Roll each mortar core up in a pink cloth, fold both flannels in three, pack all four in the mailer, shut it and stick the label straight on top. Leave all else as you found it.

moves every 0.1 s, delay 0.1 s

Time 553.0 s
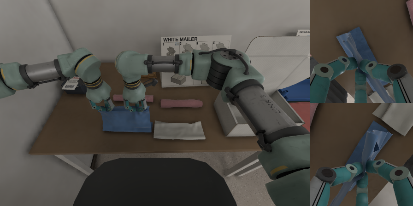C550 R478617346500600506499506400005t500494645i510508647m489508648e547554327 L443617346500600507500493600004t500505645i510492647m490493647e384555303 E500550

R500465518505499500500 L500465516505500500500
R501466519505500500500 L500466518505500501500
R501467521506500500500 L501467520505500501500
R501468522506500500500 L501468522505500500500
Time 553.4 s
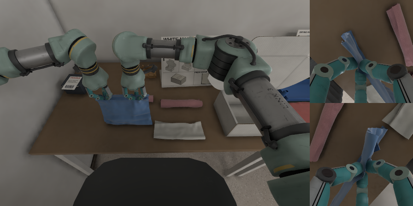C550 R477605352500599512500512401005t500494645i510508647m489508648e546546327 L443605352500599512500488599005t500506645i510492647m490493647e385548304 E500550

R501469524506500500500 L501469524506500500500
R502470525506500500500 L501470526507500500500
R501471526507500500500 L502471527507500500500
R502473526507500500500 L502473526507500500500
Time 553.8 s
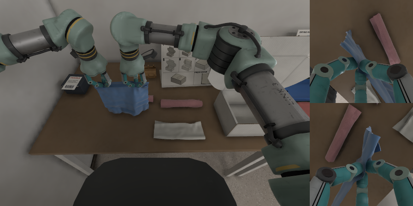C550 R477594362500598519500519402005t500494645i510508647m489508648e544540326 L443594361500598519500481598004t500505645i510492647m490493647e388542306 E500550

R502478522506500500500 L501477523506500500500
R502483517504500500500 L501483517505500500500
R501490509503500500500 L501490510
hold
